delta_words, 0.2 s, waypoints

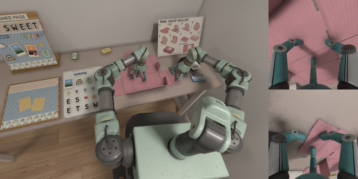R 383 814 632, -19 98 -6, -94 -20 -27, 44, tips 0 -30 133, 26 15 133, -26 15 132. L 89 804 613, 1 100 0, -96 1 -27, 76, tips 0 46 147, 40 -22 147, -40 -23 147. Base. Camera 822, 6 85 52, 100 -7 0

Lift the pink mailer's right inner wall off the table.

R left 10 down 4 near 2 ccw 1 open 1t500500500i500500500m500500500 L left 1 down 16 tipleft 1 open 11t500502500i502489501m495497500 B500500500
